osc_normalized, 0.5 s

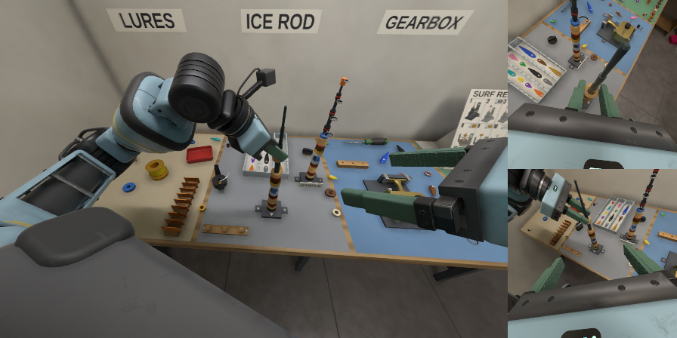R 414 -51 332, 38 68 -63, 87 -49 0, 110. L 495 116 256, 48 -48 -73, -71 -70 -1, 26. Base. Head 26 46. Camera 202 35 504, 63 30 -72, 44 -90 0

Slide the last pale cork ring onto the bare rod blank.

[0.000, 0.000, 0.000, 0.000, 0.000, 0.000, -0.99, 0.000, -0.001, -0.175, -0.016, 0.001, 0.000, 0.57, 0.000, 0.000, 0.000, 0.000, 0.000]
